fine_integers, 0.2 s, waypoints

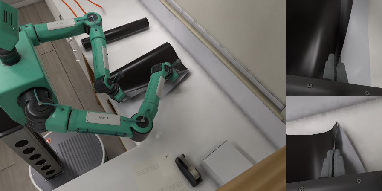R 829 -152 38, 74 14 -66, 7 -99 -13, 2. L 484 -163 45, 56 -4 -83, 6 -99 10, 2. Camera 200 -874 1134, 27 51 -82, 87 -49 -1
82938,-15183,3752,-27288,-182,-12236,160,48417,-16334,4513,29334,1375,8920,164

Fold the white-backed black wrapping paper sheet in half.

82991,-16360,2734,-27193,-147,-12164,50,48331,-17252,3625,29176,1357,8967,0
